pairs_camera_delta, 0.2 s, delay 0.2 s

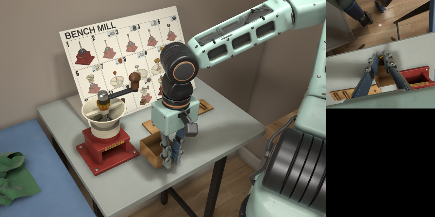R 22 127 830, -4 78 62, -80 35 -49, 16. Base. Camera 679, 5 -78 -62

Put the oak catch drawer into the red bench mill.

position x=-67 y=+30 z=-43 rotation rx=-0.1 ry=+0.7 rz=+1.3 grip=-7 | base forward=+0 left=+0 turn_left=+0.0
